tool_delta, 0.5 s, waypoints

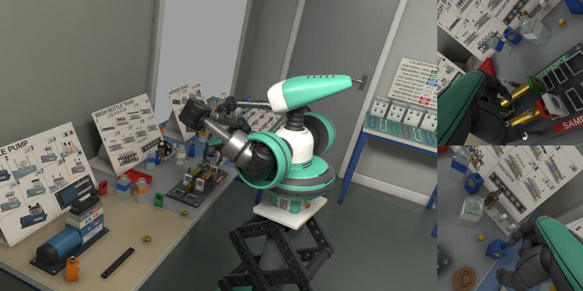R 48 747 1705, 0 100 1, -99 0 14, 25, tips 15 19 124, 16 75 125, 6 44 74, -10 40 66, -22 39 59. L 96 760 1465, -5 98 -21, 96 -1 -28, 27, tips 15 -18 124, 15 -76 125, 7 -44 74, -10 -40 66, -21 -39 59. Base. Camera 882, 7 42 91, 99 -17 0

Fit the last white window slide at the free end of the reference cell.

R511415517500501471502t500498500i500500500m500500500r500500499l500500500 L344450511492508453501t500500500i500501500m500500500r500500500l500500500 B500500500
